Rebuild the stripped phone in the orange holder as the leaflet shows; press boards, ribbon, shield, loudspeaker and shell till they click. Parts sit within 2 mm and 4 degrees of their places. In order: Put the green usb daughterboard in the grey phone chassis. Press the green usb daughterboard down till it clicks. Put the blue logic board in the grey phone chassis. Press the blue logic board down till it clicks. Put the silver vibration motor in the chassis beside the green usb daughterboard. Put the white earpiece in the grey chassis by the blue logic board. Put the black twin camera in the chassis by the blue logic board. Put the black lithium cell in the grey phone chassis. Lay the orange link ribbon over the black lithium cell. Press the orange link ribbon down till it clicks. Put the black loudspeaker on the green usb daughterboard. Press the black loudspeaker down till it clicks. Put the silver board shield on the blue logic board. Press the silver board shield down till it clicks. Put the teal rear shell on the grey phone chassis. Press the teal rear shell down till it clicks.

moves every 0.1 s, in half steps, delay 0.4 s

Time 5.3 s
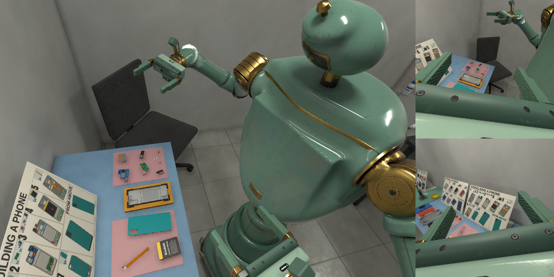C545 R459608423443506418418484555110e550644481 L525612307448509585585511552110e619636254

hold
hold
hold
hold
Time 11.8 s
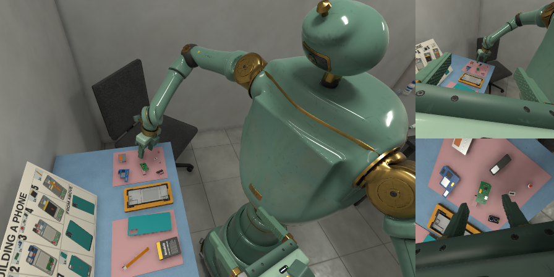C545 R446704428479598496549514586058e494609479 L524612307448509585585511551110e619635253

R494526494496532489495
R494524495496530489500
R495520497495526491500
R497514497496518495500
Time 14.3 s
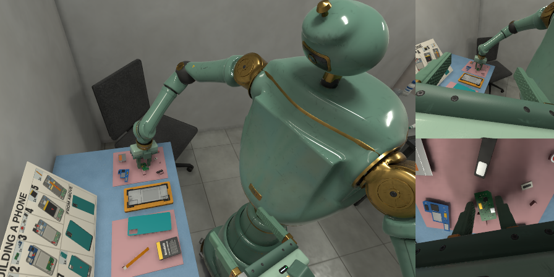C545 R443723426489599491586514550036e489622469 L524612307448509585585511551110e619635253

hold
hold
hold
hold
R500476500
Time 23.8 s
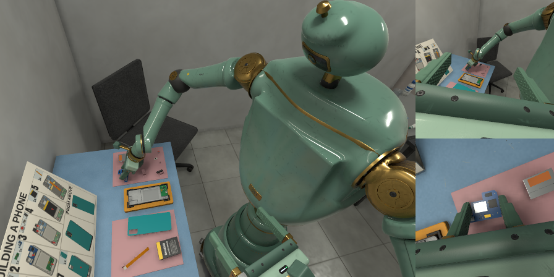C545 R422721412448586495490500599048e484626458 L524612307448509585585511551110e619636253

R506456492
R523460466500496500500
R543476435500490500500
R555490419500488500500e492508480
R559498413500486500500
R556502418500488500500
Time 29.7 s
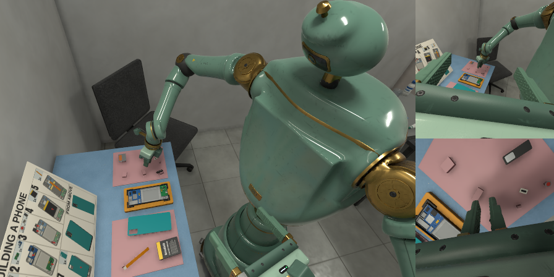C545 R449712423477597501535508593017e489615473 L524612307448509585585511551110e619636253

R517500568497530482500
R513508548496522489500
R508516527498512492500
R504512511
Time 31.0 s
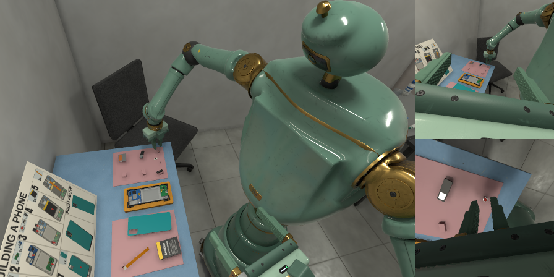C545 R456715450500600499571501570022e495607481 L524612307448509585585511551110e619636253

R502518499
R500512500
R501506502
R500502500
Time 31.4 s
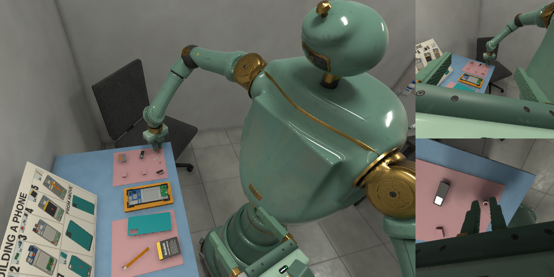C545 R456720450500600499572501570018e494610479 L524612307448509585585511551110e619636253

R500500500
hold
hold
hold
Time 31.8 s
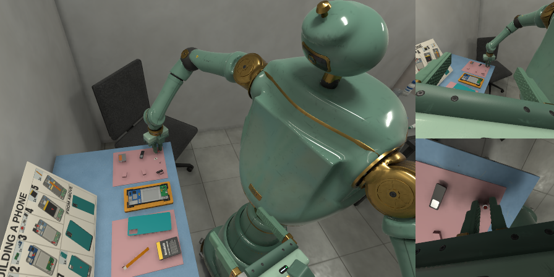C545 R456722450500600499572501570018e494612478 L524612307448509585585511551110e619636253

R500498500
hold
R500498500
hold
hold
R500500500500500500490
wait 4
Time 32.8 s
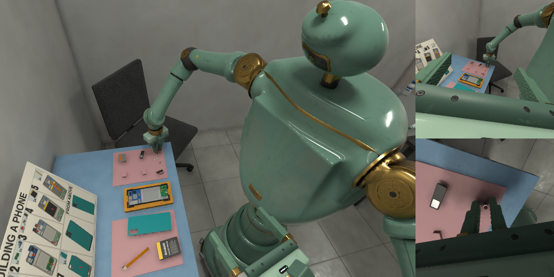C545 R456722450500600499572501570017e494612478 L524612307448509585585511551110e619636253

hold
R501476498
R504456486500504500500
R513462452500512500500
R523482418499518498500
R525492398500522500500e477518473
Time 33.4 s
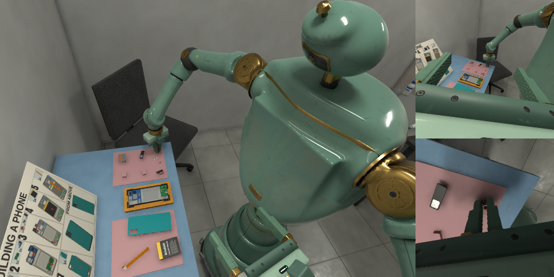C545 R456722450500600499572500570009e494612478 L524612307448509585585511551110e619636253

R525496396500524500500
R527498396500524500500
R529500395500524500500
R529500395500524500500
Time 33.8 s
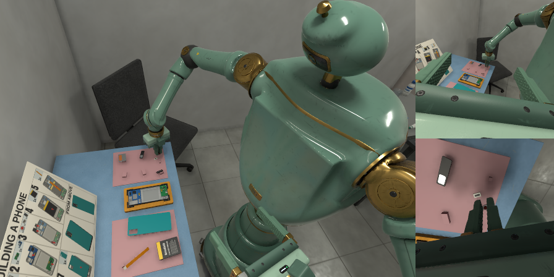C545 R459715437500600499578501562009e494610479 L524612307448509585585511551110e619636253

R527500396500524500500
R527500396500526500500
R527500398500524500500
R523506411500520500500
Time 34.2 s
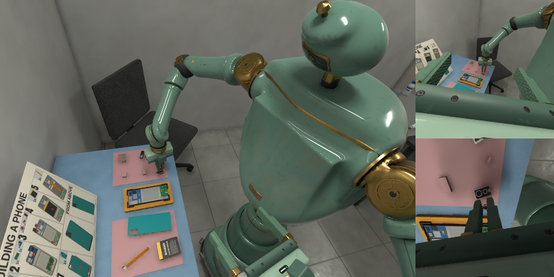C545 R465715414500600499588501547009e488616470 L524612307448509585585511551110e619636253

R517516434500516500500
R510522465
R505522490
R502514499
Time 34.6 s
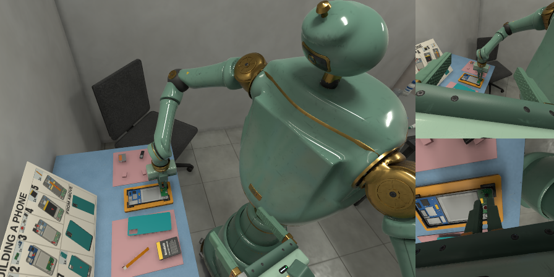C545 R470715392500600499595501531009e483625457 L524612307448509585585511551110e619636253

hold
hold
hold
R500500500
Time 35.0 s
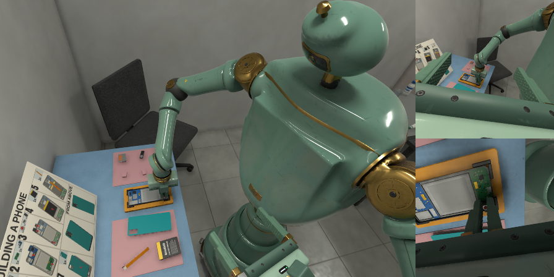C545 R472720385500600500597500525009e482631449 L524612307448509585585511551110e619636253

R500502500
R500504500
hold
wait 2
R500500500500500500503
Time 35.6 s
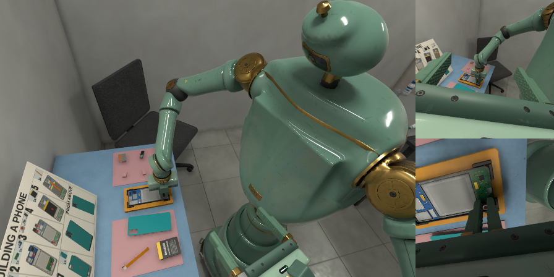C545 R472720385500600499597501526009e482631449 L524612307448509585585511551110e619636253

hold
R500496500
R501492502
R502490499
R502494493
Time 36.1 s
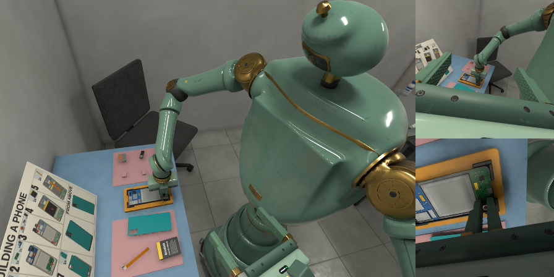C545 R472720385500600499597501526012e482631448 L524612307448509585585511551110e619636253

R502498493500500500488
R501502496
R500506500
R501508502
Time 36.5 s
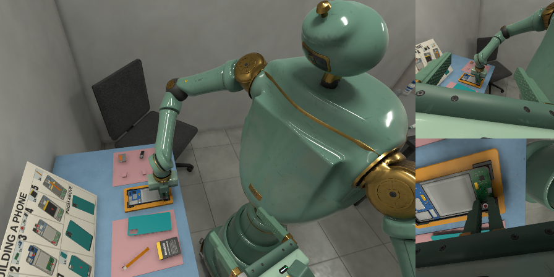C545 R472719385500600499597501526012e482631449 L524612307448509585585511551110e619636253

R500506500
hold
hold
R501480502
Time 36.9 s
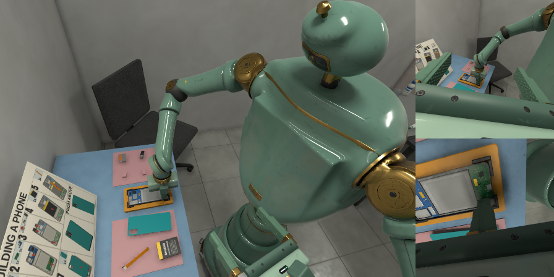C545 R472720384500600499597500526000e482631448 L524612307448509585585511551110e619636253

R497462511502498501514
R488464537508490506507
R483476562516484510500
R478486580522480510506e498470528
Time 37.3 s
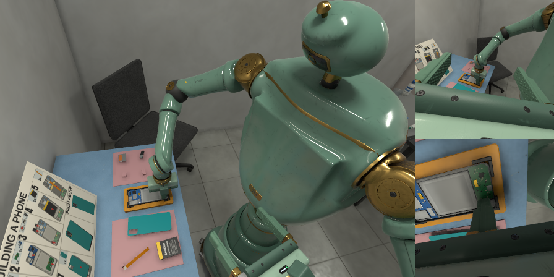C545 R472721384500600499597500526000e482632448 L524612307448509585585511551110e619636253

R475494583524478511510
R476498585523478514500
R478498584522480512504
R476498585522480512500
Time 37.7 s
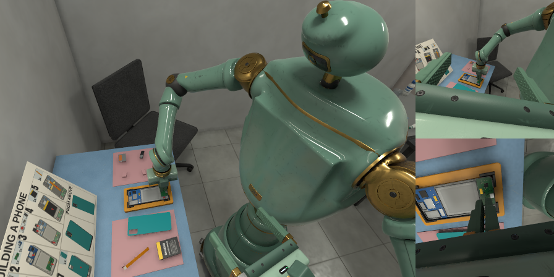C545 R470714392495600505595503532004e481627453 L524612307448509585585511551110e619636253

R475498583523478514505
R475498583525478513500
R475498581522480512504
R477502576521480513500
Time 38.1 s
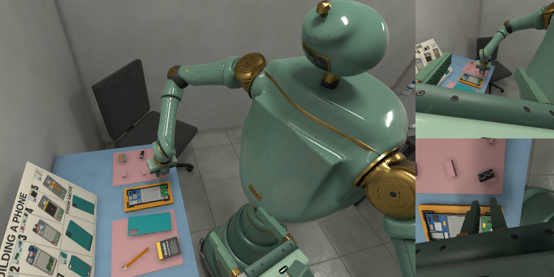C545 R465713410484597521588504547018e483622459 L524612307448509585585511551110e619636253

R480510565518482511500
R489518541512490507500
R496520516
R501512502
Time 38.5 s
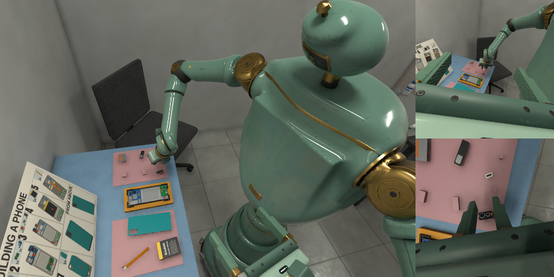C545 R459713428471590533579502561027e486619466 L524612307448509585585511551110e619636253

hold
hold
hold
hold
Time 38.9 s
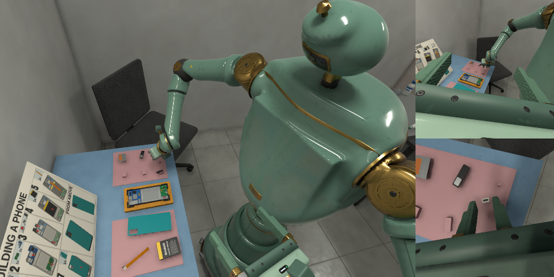C545 R457716437464585538574501568027e487620467 L524612307448509585585511551110e619636253

R492510509500500500497
R486518515500500500496
R488522514
R490520509
R495518506
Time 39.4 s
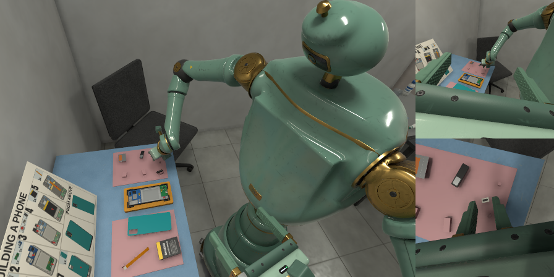C545 R456717437464585538574501568027e487620467 L524612307448509585585511551110e619636253

R500514500
hold
R500502500
hold
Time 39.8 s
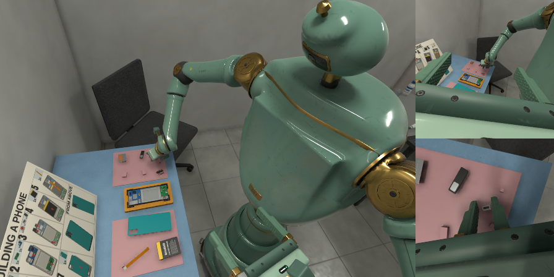C545 R454721440464585539574501567023e487622466 L524612307448509585585511551110e619636253

hold
R501500502500500500488
hold
hold
hold
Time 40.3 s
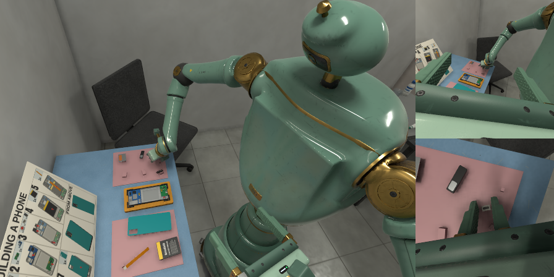C545 R454723440464585538574501568023e487623465 L524612307448509585585511551110e619636253

R502500499500500500496
hold
R500500500
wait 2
R500478500
R499456496500498500500
R492454475500486500500
R485466452500474500500
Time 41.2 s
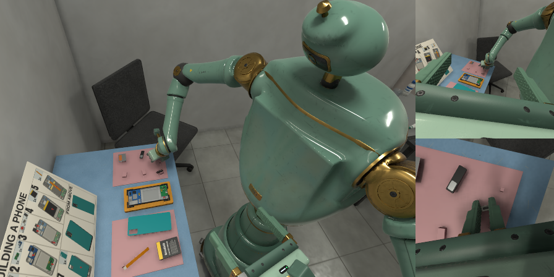C545 R454723440464585538574501568015e487623465 L524612307448509585585511551110e619636253

R479482439500468500500
R477494432500464500500e481504472
R476498430500464500500e483506472
R478498429498464501500e488510474
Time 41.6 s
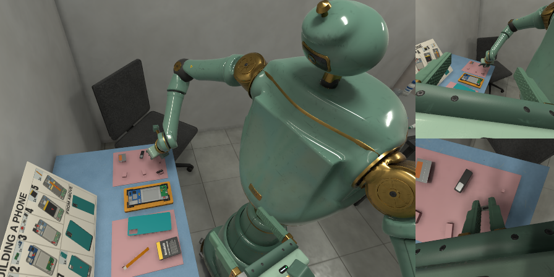C545 R453716438462585537570501571015e487619468 L524612307448509585585511551110e619636253

R481498431498462501500e488508474
R479498431501462502500
R479500431500462500500
R480500429498462501500
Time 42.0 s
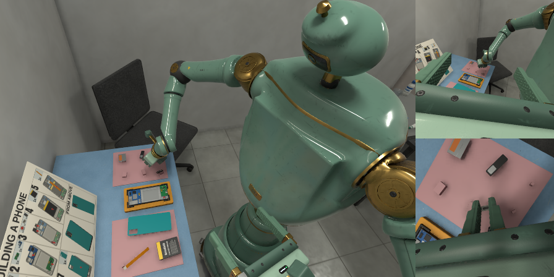C545 R448714423454585526550500587015e484620463 L524612307448509585585511551110e619636253

R480498429498462501500
R482498428500462500500
R481498431500464500500
R481500432498464501500
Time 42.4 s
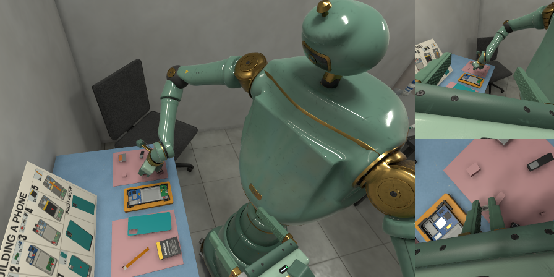C545 R444714410449585515528500596015e481622457 L524612307448509585585511551110e619635253

R483506436498466501500
R487514443500470500500
R492520467500482500500
R498520488
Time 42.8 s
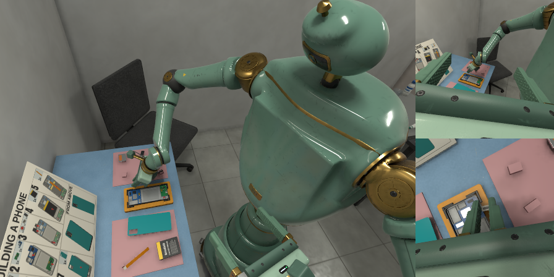C545 R439714393447585498496500600015e479623450 L524612307448509585585511551110e619635253

R502514499
hold
hold
hold
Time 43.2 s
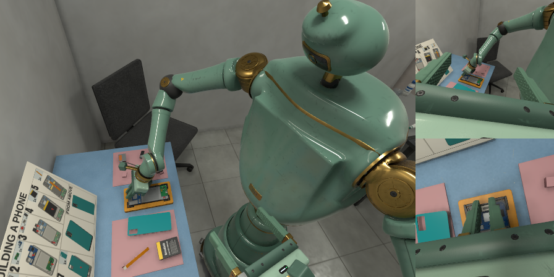C545 R436716381449585487475500597015e477625443 L524612307448509585585511551110e619635253

R500500500
R501502502
R500504500
R500502500
hold
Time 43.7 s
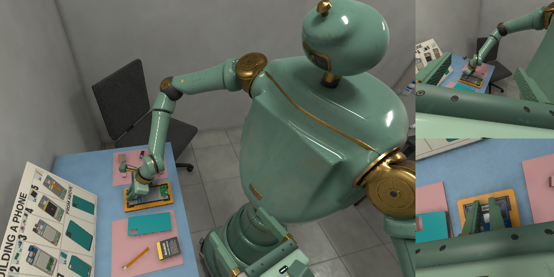C545 R436718381449585487475500597015e477626443 L524612307448509585585511551110e619635253

hold
hold
R502500501
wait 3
R500498500500500500514
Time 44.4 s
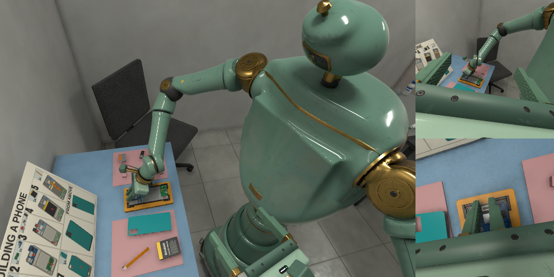C545 R436719381449585487475500597015e477626442 L524612307448509585585511551110e619635253

R500498500500500500504
R500496500
R500492500
R500490500
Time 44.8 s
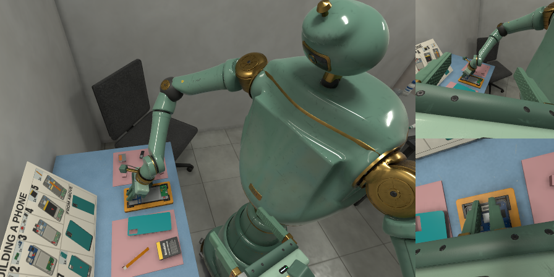C545 R436719381449585487475500597017e477626443 L524612307448509585585511551110e619635253

R498494501
R498500501500500500481
R498504501
R500506500
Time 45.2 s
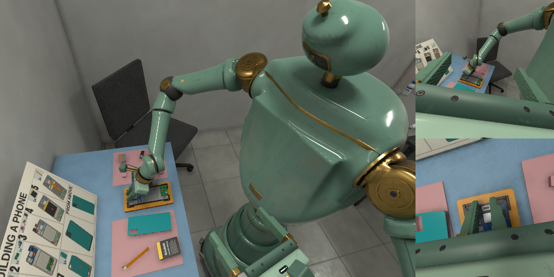C545 R436718381449585487475500597019e477626443 L524612307448509585585511551110e619635253

R502506499
R502506499
hold
hold
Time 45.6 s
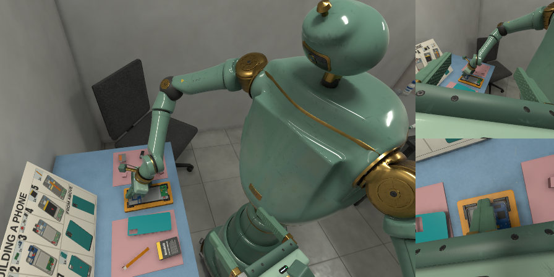C545 R436718381449585487475500597000e477626443 L524612307448509585585511551110e619635253

R501478504499502498500
R505460509499506496514
R513462521498518492508
R519478534495528489500
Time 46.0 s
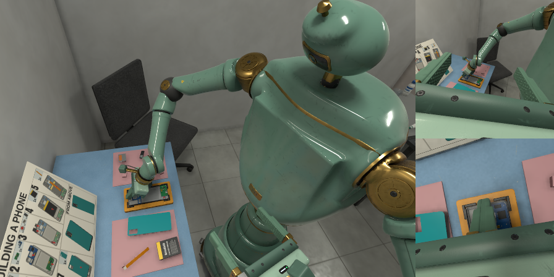C545 R436719381449585487475500597000e477626442 L524612307448509585585511551110e619635253

R522490539496532487504
R523498541496532487508
R524500539496534487500
R525502540495534485504
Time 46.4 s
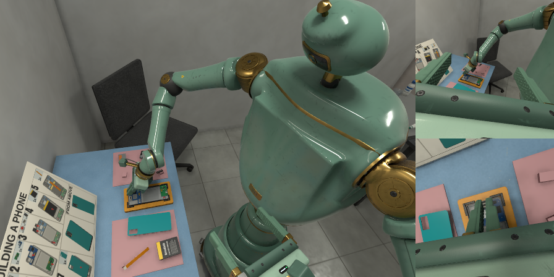C545 R438713384451587490484503599006e477623446 L524612307448509585585511551110e619635253

R524500539495532485500
R524500539496532487505
R526500538496534487500
R526500538495534485504e504486520
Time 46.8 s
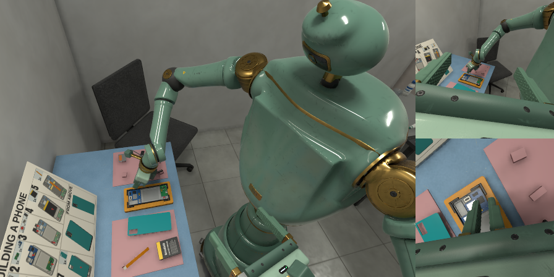C545 R443712393459591498509507599018e478621452 L524612307448509585585511551110e619635254

R524500539495532485500e505484522
R524500539496532487505
R524500539496532487500
R526500538495532485504
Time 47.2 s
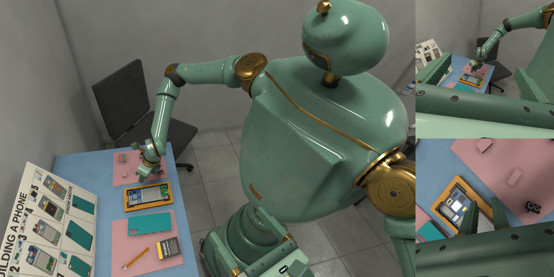C545 R449712401469595503535509593027e480620457 L524612307448509585585511551110e619635254

R526500536495532485500
R526500536495534485505
R526500536494532487500
R523500535494530487500
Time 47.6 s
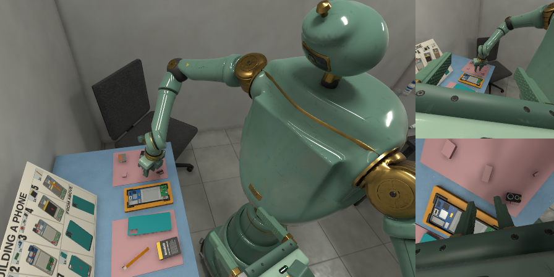C545 R454712409480598505557507582036e482617462 L524612307448509585585511551110e619636253

R518508526496524489500
R511516515498514494500
R505512509499506498500
R502504501499502498504
